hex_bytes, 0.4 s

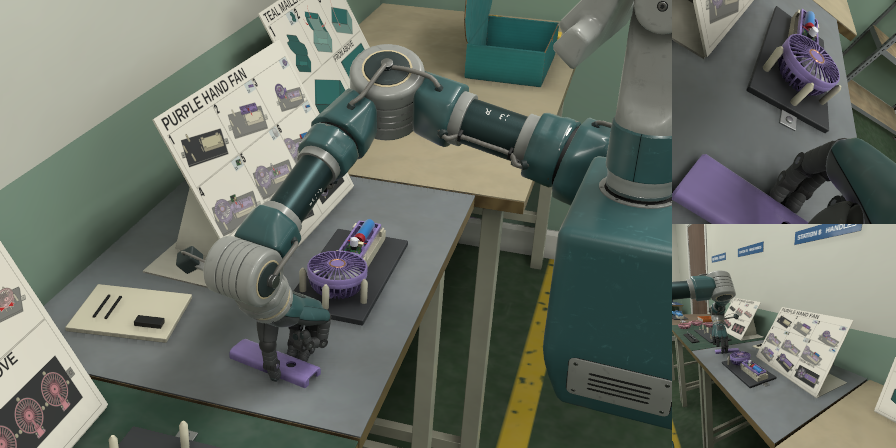R -55 768 1056, -1 100 -1, 54 1 84, 35, tips 15 23 125, 24 72 126, 6 72 125, -10 40 63, -21 39 57. Base. Camera 783, 1 47 88, 100 -1 0

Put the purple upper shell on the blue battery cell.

804800733800800800CBF8008008007FE7F18008008008008027FD7C98048017DE800800800
